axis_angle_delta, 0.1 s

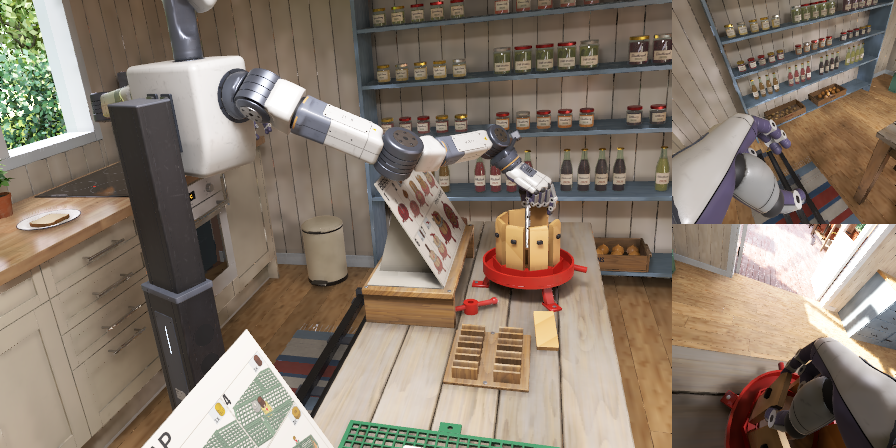R 597 -659 202, 20 -1 -98, -1 -100 1, 26, tips 15 19 125, 15 75 126, 7 45 63, -10 43 56, -22 42 51. L 521 316 379, 20 -46 -86, -97 -20 -12, 53, tips 15 -13 124, 24 -81 126, 7 -81 125, -10 -40 66, -21 -39 60. Base. Camera -832 -1256 744, 69 64 -34, 65 -75 -11

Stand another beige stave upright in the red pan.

right position: 0.0 0.0 -0.7; gripper: 1.1; thumb: 0.0 0.9 -0.1; index: 0.1 -0.9 -0.1; middle: 0.0 0.0 0.0; ring: 0.0 0.0 0.0; little: 0.0 0.0 0.0
left position: 0.0 0.0 0.0; gripper: 5.3; thumb: -0.1 0.0 0.0; index: 0.0 0.0 0.0; middle: 0.0 0.0 0.0; ring: 0.0 0.0 -0.1; little: 0.0 0.0 0.0
base: 0.0 0.0 0.0
